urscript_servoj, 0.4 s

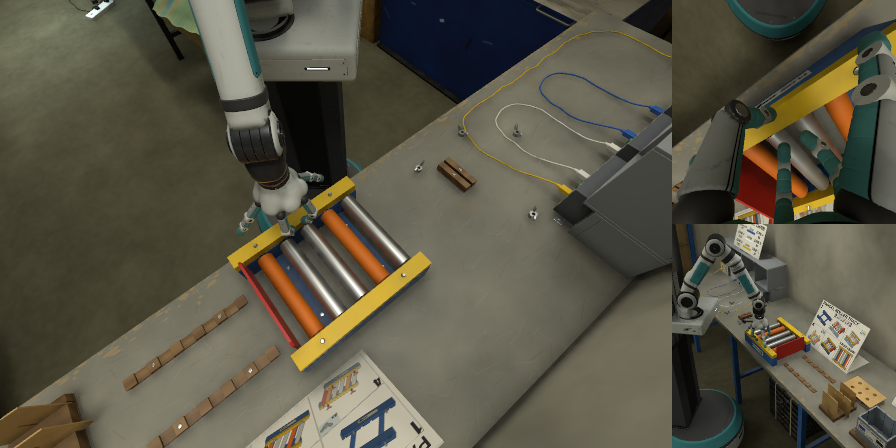R joints -12 25 129 2 25 -33, 454 88 114, 1 2 -100, 73 68 2, 41, tips 0 -28 147, 106 -34 134, 17 23 147, -16 23 147, -108 -35 134. Torso joints 744. Camera 759 256 721, -43 -10 -90, -9 99 -7
servoj([-0.2106, 0.4405, 2.2502, 0.0304, 0.4322, -0.5676])
rq_move(189)
set_thumb([0.000, -0.028, 0.147])
set_index([0.106, -0.034, 0.134])
set_middle([0.017, 0.023, 0.147])
set_ring([-0.016, 0.023, 0.147])
set_little([-0.108, -0.035, 0.134])
set_torso([0.744])

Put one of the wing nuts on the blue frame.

servoj([-0.4228, 0.3062, 2.3695, 0.0263, 0.3737, -0.5035])
rq_move(209)
set_thumb([0.000, -0.024, 0.147])
set_index([0.113, -0.037, 0.130])
set_middle([0.014, 0.020, 0.147])
set_ring([-0.014, 0.019, 0.147])
set_little([-0.113, -0.036, 0.129])
